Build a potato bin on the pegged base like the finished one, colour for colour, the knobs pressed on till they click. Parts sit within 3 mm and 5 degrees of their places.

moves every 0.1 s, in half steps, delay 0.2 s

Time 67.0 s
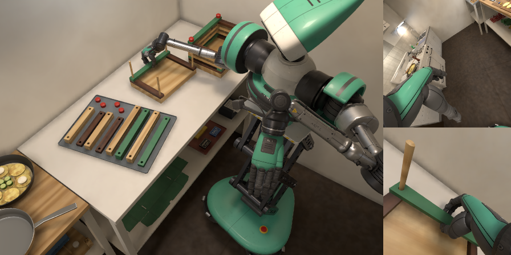C551 R435796606500600503422499563025t515527624i524567625m506567625r490543556l480537557e534753562 L540699368500600500530500595096t515512623i521394624m504394625r487393622l472396602e619684359

hold
Rt501511497i499494498m500495498l500499501
R500500500t500504499i500498499m500498499
Rt500499500i500501500m500501500l500501500
Rt500499500i500502500m500501500l500501499
Rt500498500i500502500m500502500
Rt500498500i500503500m500503500l501500500
Rt500494500i500505500m500506500r500499502
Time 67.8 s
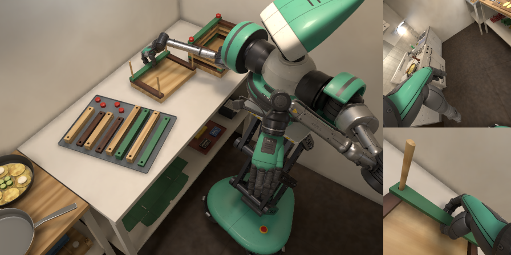C551 R435796606500600503422499563029t515525624i524569625m506568625r490543556l479537557e534753562 L540699368500600500530500595096t515512623i521394624m504394625r487393622l472396602e619684359

Ri500505500m500506500r500497503l500501501
Ri500504500r500499505l500501502
R500496500r500499504
R501482501t501499500i500502500m500501500r500500507
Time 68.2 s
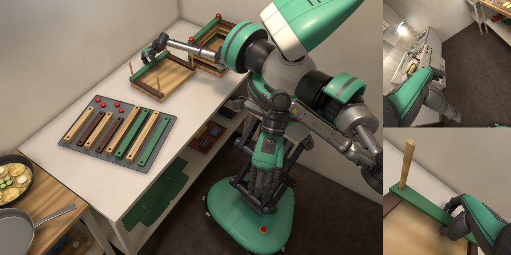C551 R435796606501600503422499563040t514519624i524574625m507575625r490541558l479538558e534753562 L540699368500600500530500595096t515512623i521394624m504394625r487393622l472396602e619684359

R502464504500504500500r500499505l500501501e501490514
R501440514499512501500r500500504
R498418526497522500500t500499500r500500502
R499404537497532500500
